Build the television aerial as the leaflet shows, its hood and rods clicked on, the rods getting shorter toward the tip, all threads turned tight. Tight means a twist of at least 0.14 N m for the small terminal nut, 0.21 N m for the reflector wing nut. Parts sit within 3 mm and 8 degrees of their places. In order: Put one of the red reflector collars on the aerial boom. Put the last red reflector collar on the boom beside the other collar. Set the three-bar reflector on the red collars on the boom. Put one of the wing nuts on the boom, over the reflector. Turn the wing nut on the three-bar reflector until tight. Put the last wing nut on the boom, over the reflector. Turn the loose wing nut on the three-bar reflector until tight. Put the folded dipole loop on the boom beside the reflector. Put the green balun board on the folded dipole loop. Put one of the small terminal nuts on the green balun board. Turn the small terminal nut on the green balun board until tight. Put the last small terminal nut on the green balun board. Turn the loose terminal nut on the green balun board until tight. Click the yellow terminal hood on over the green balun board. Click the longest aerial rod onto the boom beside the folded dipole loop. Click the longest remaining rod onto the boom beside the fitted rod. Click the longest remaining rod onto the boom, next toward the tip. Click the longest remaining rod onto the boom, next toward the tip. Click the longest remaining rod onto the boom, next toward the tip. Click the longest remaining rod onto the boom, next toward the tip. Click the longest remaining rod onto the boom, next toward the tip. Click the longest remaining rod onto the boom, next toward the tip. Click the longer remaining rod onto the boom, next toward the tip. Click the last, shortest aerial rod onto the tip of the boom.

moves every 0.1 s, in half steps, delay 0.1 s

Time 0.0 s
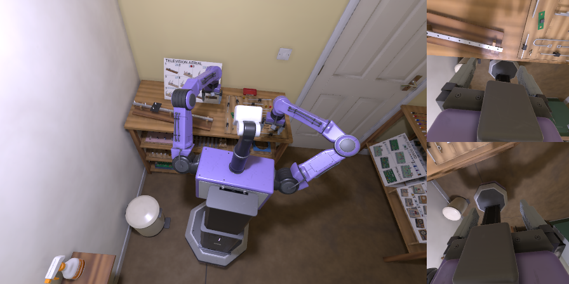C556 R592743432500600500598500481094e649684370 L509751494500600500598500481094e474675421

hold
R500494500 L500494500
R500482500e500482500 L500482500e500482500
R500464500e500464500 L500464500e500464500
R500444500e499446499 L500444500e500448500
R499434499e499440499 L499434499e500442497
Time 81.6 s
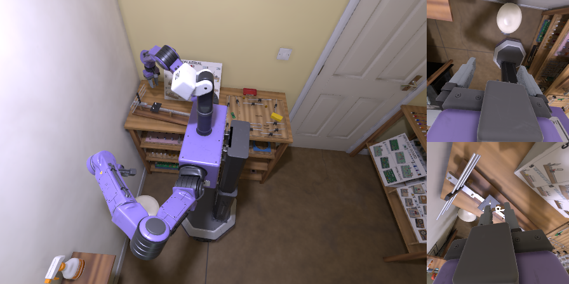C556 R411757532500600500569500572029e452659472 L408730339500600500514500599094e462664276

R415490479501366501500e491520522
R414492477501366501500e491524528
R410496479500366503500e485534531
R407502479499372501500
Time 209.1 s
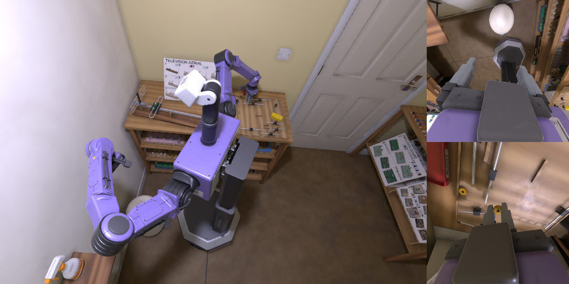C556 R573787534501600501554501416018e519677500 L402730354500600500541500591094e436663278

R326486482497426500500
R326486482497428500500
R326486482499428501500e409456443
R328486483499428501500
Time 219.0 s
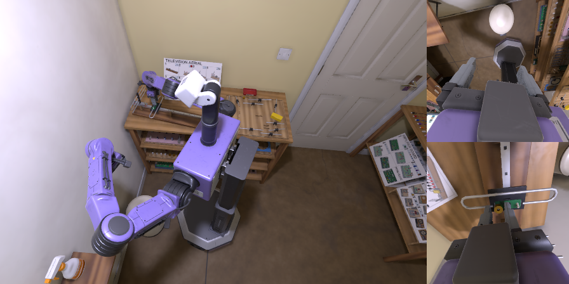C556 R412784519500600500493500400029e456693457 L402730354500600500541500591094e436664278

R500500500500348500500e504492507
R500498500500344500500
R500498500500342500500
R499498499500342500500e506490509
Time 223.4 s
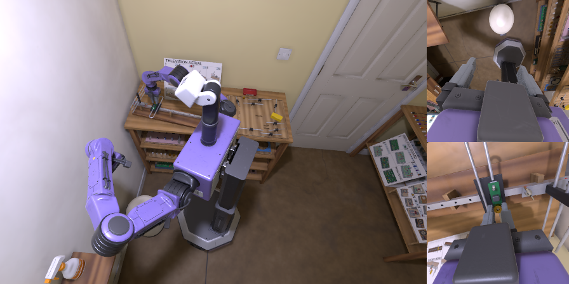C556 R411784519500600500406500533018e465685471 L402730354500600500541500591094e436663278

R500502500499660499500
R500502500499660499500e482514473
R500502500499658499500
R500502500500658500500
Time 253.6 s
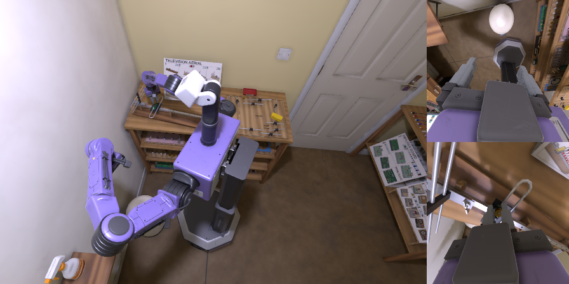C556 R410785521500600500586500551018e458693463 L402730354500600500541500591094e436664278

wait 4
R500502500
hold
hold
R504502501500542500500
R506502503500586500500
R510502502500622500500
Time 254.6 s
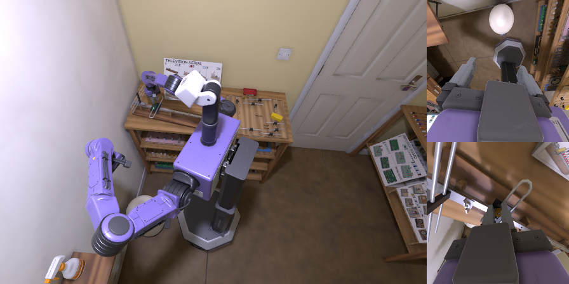C556 R410785521500600500587500549018e458693463 L402730354500600500541500591094e436663278

R511502500500636500500e493502484
R511502500500640500500e493502482
R511502497500640500500e492502480
R511502495500642500500e492502480
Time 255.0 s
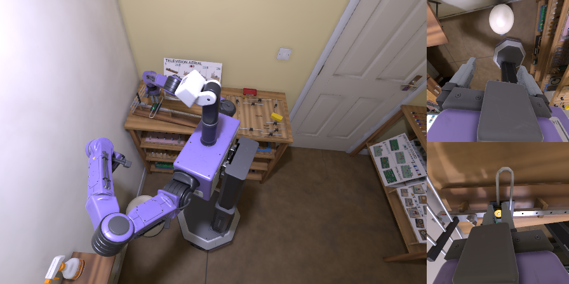C556 R412785521500600500599500483018e458693461 L402730354500600500541500591094e436663278

R510502493500634500500
R507502496501598499500
R506502497501556499500
hold
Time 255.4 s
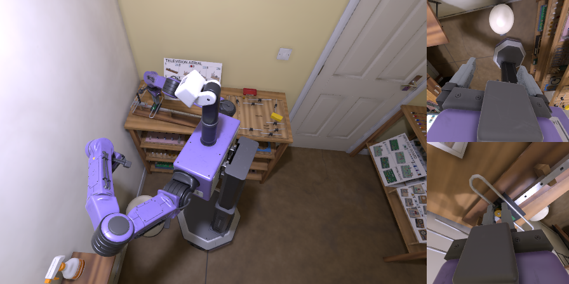C556 R413785520499600500563500422018e457693458 L402730354500600500541500591094e436663278

R503502500500508500500
hold
hold
R503502500500500500511
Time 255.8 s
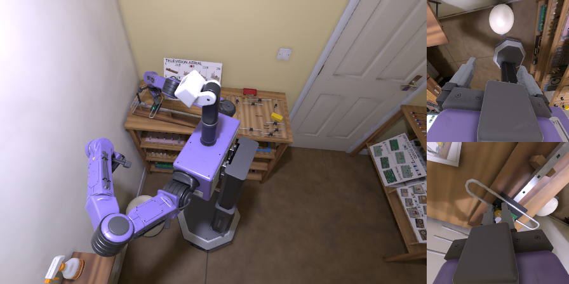C556 R413785520500600500554500416018e457693458 L402730354500600500541500591094e436663278

hold
hold
hold
R497498500500492500500
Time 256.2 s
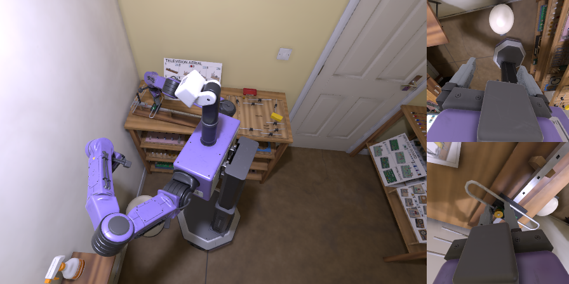C556 R414786520500600500554500416029e457693458 L402730354500600500541500591094e436663278

R496498501500456500500
R494500506500414500500
R493500507500382500500
R491500508500366500500e505504517
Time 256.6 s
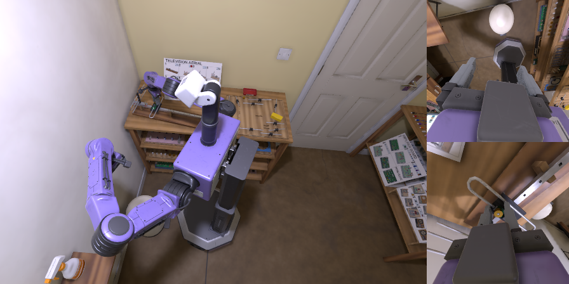C556 R413785520500600500568500427029e457693459 L402730354500600500541500591094e436663278

R490500504500362500500e504504513
R490500501500360500500e503504511
R490500498500360500500
R490500498500366500500
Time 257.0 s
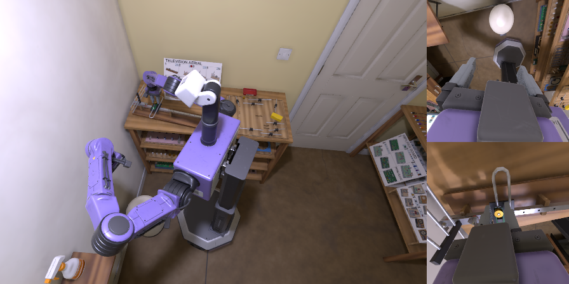C556 R412786521500600500600500491029e458693461 L402730354500600500541500591094e436663278

R492498497500400500500
R496500499500442500471
hold
hold
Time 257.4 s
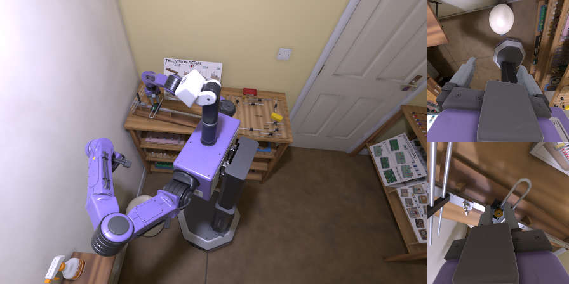C556 R410786521500600500587500549027e458693463 L402730354500600500541500591094e436663278

R500500500
hold
hold
R501500501500528500500
R504500501500558500500
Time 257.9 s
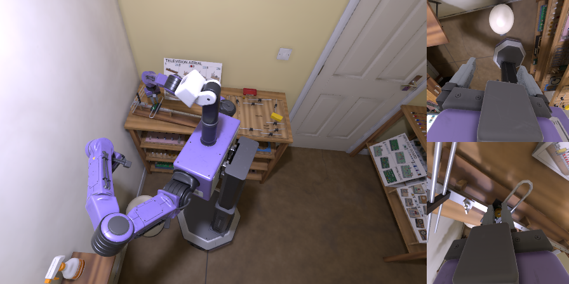C556 R410786521500600500587500550018e459693463 L402730354500600500541500591094e436663278

R507500502500582500500
R507500502500586500500
R506500500500564500500e495504489
hold
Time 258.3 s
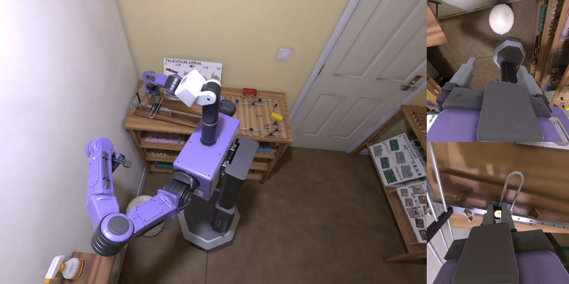C556 R411786521500600500600500510018e458693462 L402730354500600500541500591094e436663278

hold
hold
R500500500500502500500
hold
hold
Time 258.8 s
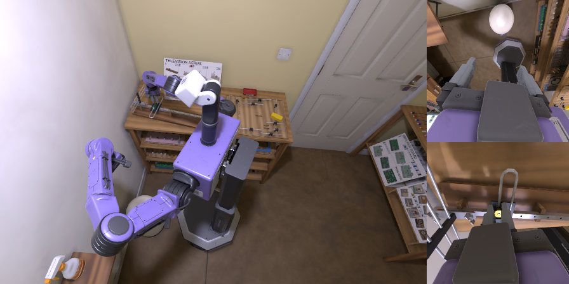C556 R411786521500600500600500503018e458693462 L402730354500600500541500591094e436663278

hold
R503500500500528500500
R506500500500556500500
R507500499500580500500
R507500499500586500500
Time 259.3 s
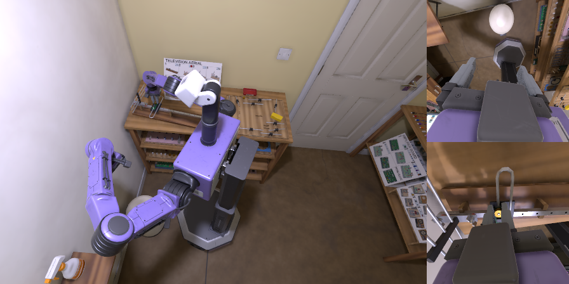C556 R412786521500600500598500481018e458693461 L402730354500600500541500591094e436663278

R507500499500566500500
hold
hold
hold
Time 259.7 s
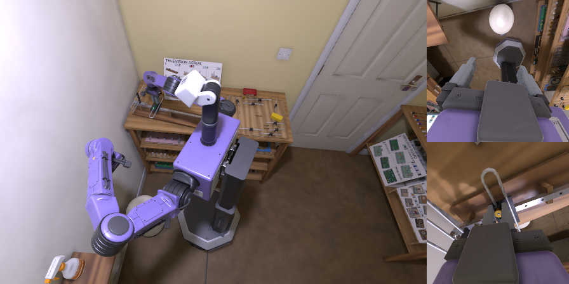C556 R413786521500600500589500454018e457693460 L402730354500600500541500591094e436663278

hold
hold
R501500499500528500500
R506500497500556500500
R507500496500580500500e493504484
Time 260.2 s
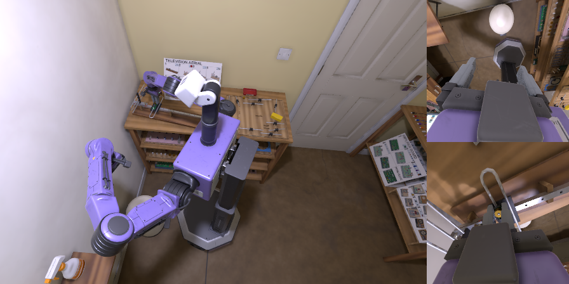C556 R413786521500600500588500452018e457693460 L402730354500600500541500591094e436663278

R506500494500584500500
R504498496500564500500
hold
hold
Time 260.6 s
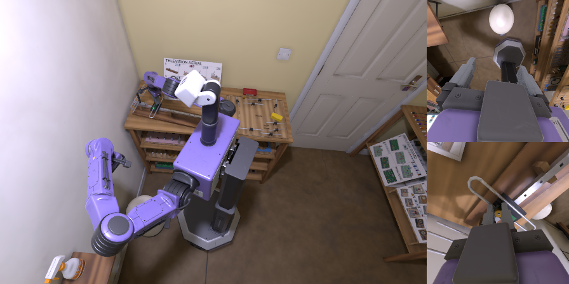C556 R413786520499600500560500420018e457693458 L402730354500600500541500591094e436663278

hold
hold
hold
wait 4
R501496499501500499511
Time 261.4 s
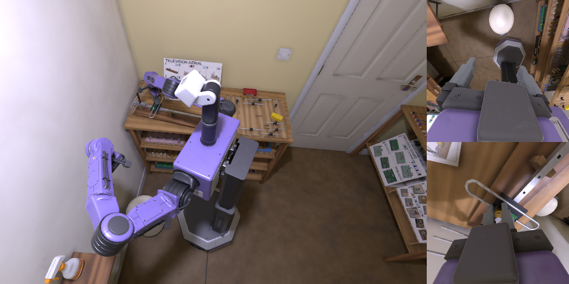C556 R413786520499600500555500417018e456693458 L402730354500600500541500591094e436663278

hold
hold
hold
R500502503500478500500
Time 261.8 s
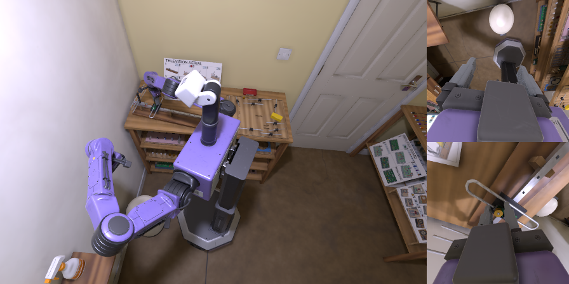C556 R414785520500600501555500417029e456693458 L402730354500600500541500591094e436663278

R497502506500438500500
R494500506500398500500
R491498506500372500500
R490498504500362500500e504502518
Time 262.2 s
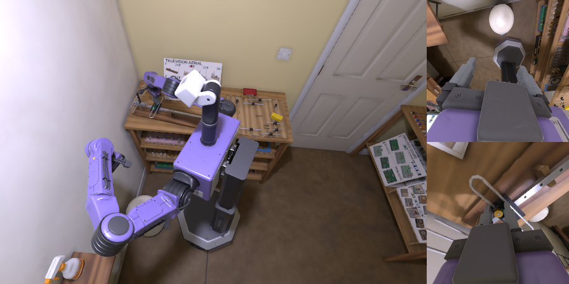C556 R413785520500600500574500433029e457693459 L402730354500600500541500591094e436663278

R490500504499360499500e507504516
R489500500500360500500e504502513
R489500500500360500500e504502513
R490500498500382500500
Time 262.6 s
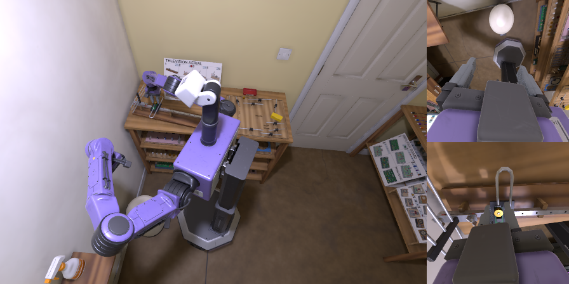C556 R411785521500600500599500511029e458693462 L402730354500600500541500591094e436663278

R493500498500422500500
R499500499500462500471
hold
hold
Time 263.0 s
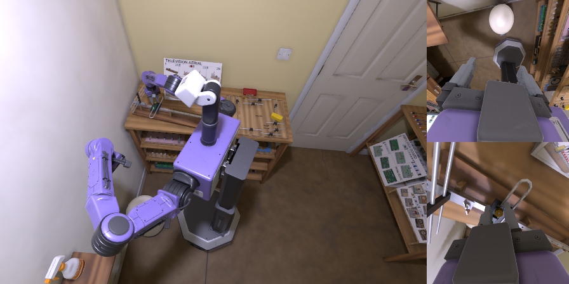C556 R410785521500600500586500550018e458693463 L402730354500600500541500591094e436663278

hold
hold
hold
R503500500500528500500
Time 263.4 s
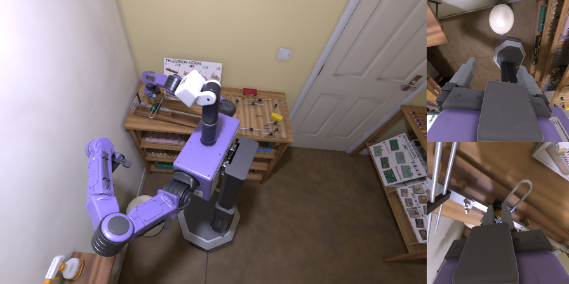C556 R410785521500600500586500552018e458693463 L402730354500600500541500591094e436663278

R504500501500556500500
R507500502500580500500
R507500502500586500500
R506498500500566500500
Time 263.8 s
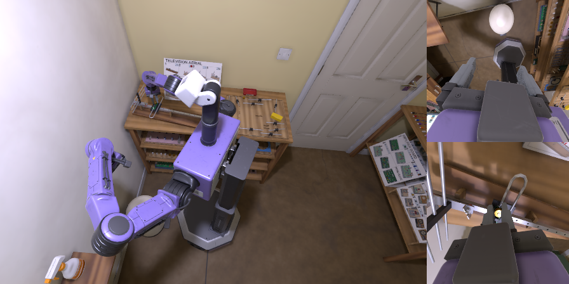C556 R411785521500600500597500526018e458693462 L402730354500600500541500591094e436663278

hold
hold
hold
hold
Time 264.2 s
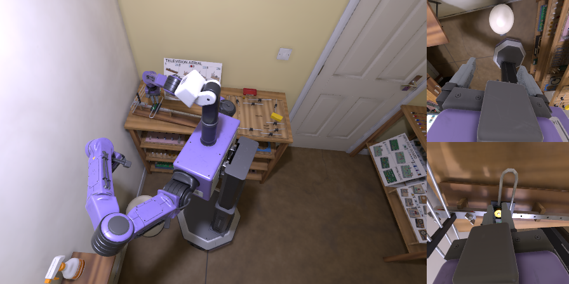C556 R411785521500600500600500503018e458693462 L402730354500600500541500591094e436663278

hold
R503498500500528500500
R506498500500556500500e496502493
R507498499500582500500
R509498497500586500500
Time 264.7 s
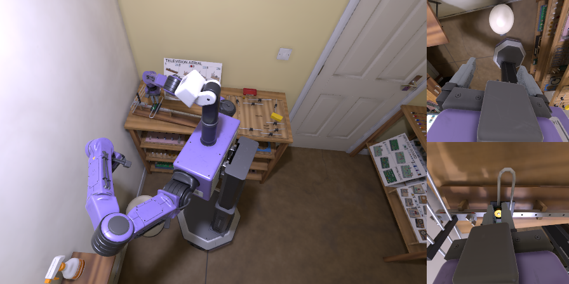C556 R412785521500600500600500492018e458693461 L402730354500600500541500591094e436663278

R507498499500566500500
hold
hold
hold
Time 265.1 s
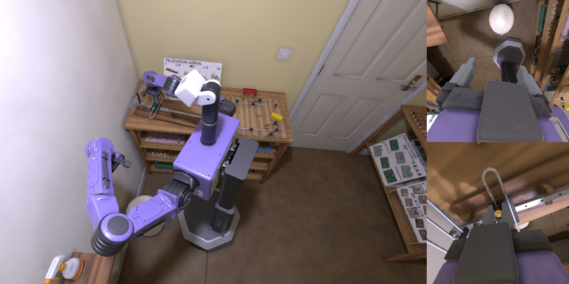C556 R413785521500600500589500455018e457693460 L402730354500600500541500591094e436663278

hold
hold
R503498497500530500500
R506498497500558500500
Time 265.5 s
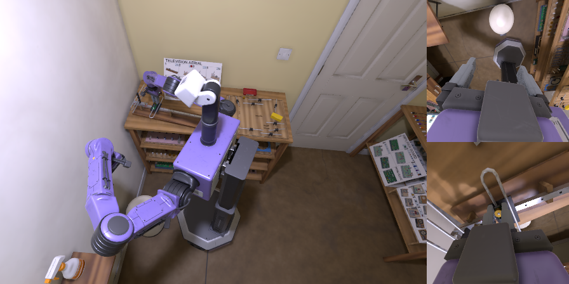C556 R413785521500600500589500454018e457693460 L402730354500600500541500591094e436663278

R507498496500582500500e495502489
R506498494500586500500e495502486
R504498496500566500500e496502490
hold
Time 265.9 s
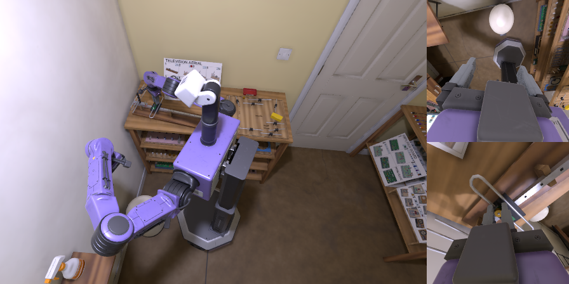C556 R413785520500600500561500421018e457693458 L402730354500600500541500591094e436663278

hold
hold
hold
hold
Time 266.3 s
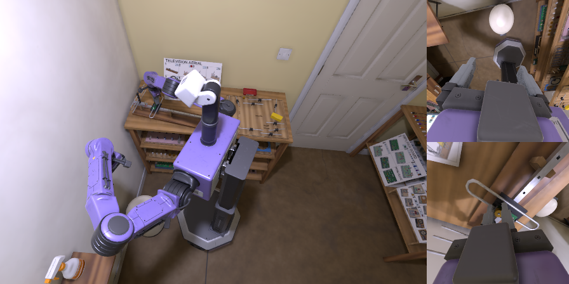C556 R413785520500600500555500417018e457693458 L402730354500600500541500591094e436663278

R501498499500502500511
hold
hold
hold
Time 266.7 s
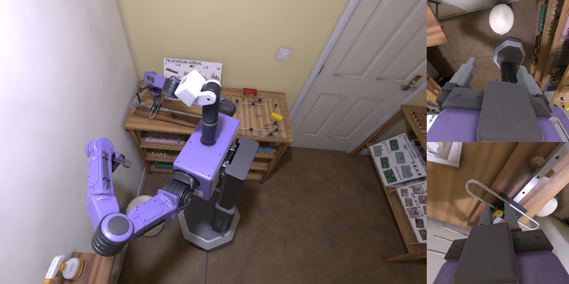C556 R414785520500600500555500416029e457693458 L402730354500600500541500591094e436663278

R499502501500478500500
R496502504500436500500
R494500506500396500500e503504511
R493500507500372500500
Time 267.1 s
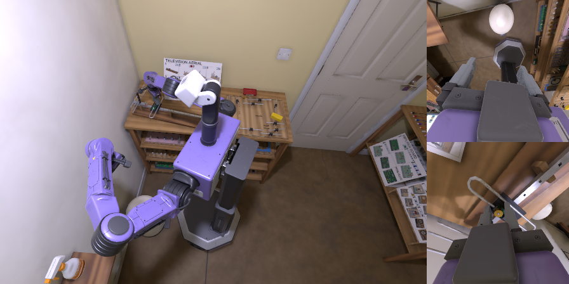C556 R413785520500600500574500433029e457693459 L402730354500600500541500591094e436663278

R491500506500364500500
R490500504500360500500
R487498501500360500500
R490498498500358500500e503500511
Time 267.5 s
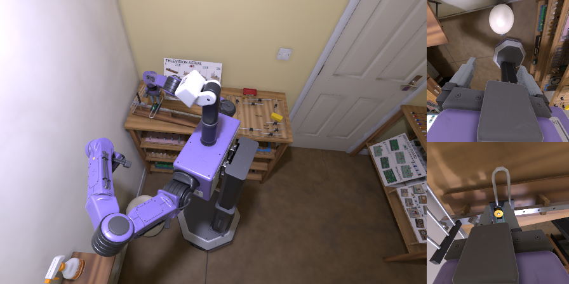C556 R412785521500600500600500501029e458693462 L402730354500600500541500591094e436663278

R492498497500382500500
R494500497500422500500
R497500497500462500471
R500500500
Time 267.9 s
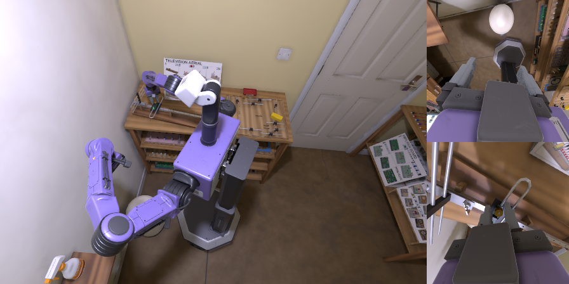C556 R410785521500600500587500549029e458693462 L402730354500600500541500591094e436663278

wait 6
R500502503
hold
hold
hold
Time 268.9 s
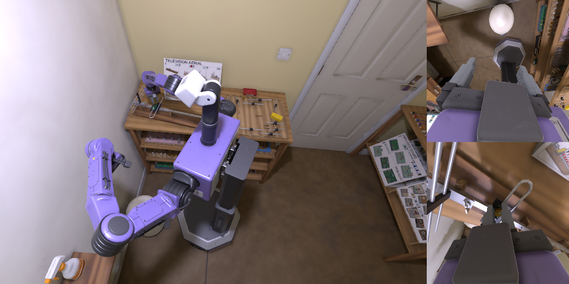C556 R410785520500600500586500552018e458693463 L402730354500600500541500591094e436663278

R503502503500542500500
R507502504500578500500
R507502504500580500500
R504502501500554500500
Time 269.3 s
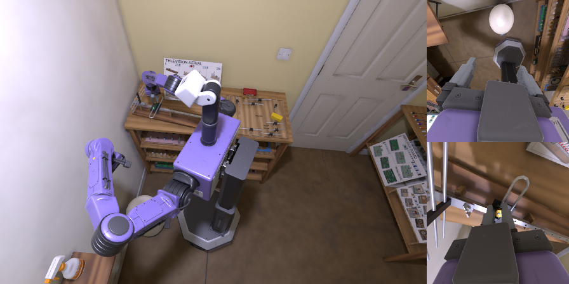C556 R411785521500600500595500532019e458693463 L402730354500600500541500591094e436663278

hold
hold
hold
hold
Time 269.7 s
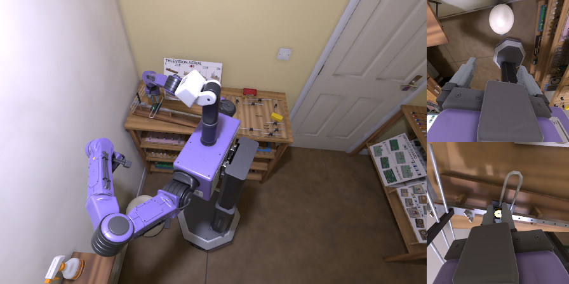C556 R411785521500600500599500516018e458693462 L402730354500600500541500591094e436663278

R506500500500542500500
R508500500500578500500
R508500500500578500500
R506500500499550499500
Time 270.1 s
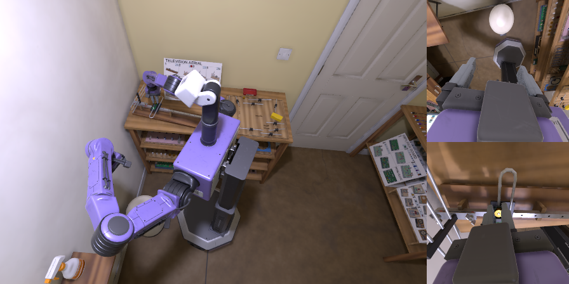C556 R412785521499600500599501488018e458692462 L402730354500600500541500591094e436663278

hold
hold
hold
hold
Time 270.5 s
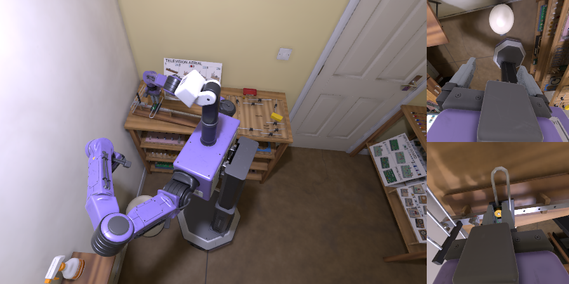C556 R412785521500600500598500479018e458693462 L402730354500600500541500591094e436663278

R501500501501502499510
R501500501501502499508
hold
hold
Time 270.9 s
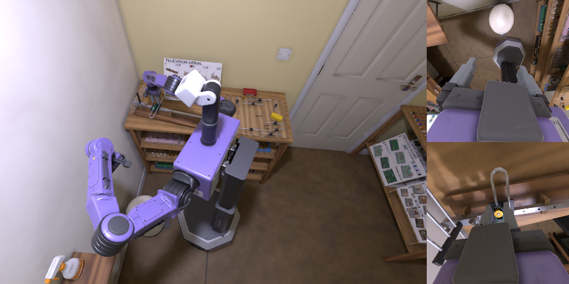C556 R412785521500600500598500478026e458693462 L402730354500600500541500591094e436663278

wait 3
R503472500e500484489
R513446502e503464483
R542432509e509442480
R580436517e517428483
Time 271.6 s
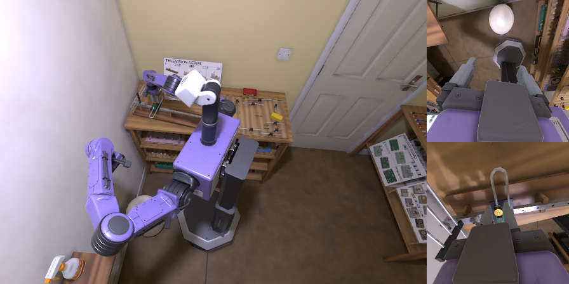C556 R413782521500600500598500478026e458691460 L402730354500600500541500591094e436663278

R620452526e524424490
R647468534e530428499
R665478538500502500500e535434508
R671484538e538442516
